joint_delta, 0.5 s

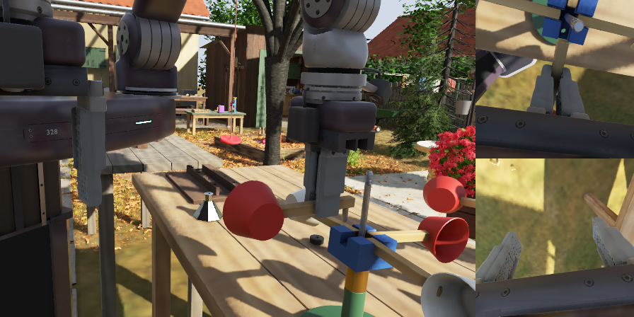R joints 13 1 26 125 0 28 10, 317 -250 261, 0 0 -100, 39 92 0, 94. L joints -23 35 19 84 -2 42 -103, 472 20 212, 0 3 -100, 79 -61 -2, 11. Torso joints 848. Base. Camera 569 -396 349, -45 87 -21, 89 46 5

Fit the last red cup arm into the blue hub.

R500500500500500500499500 L502508500493502494478489 B500500500
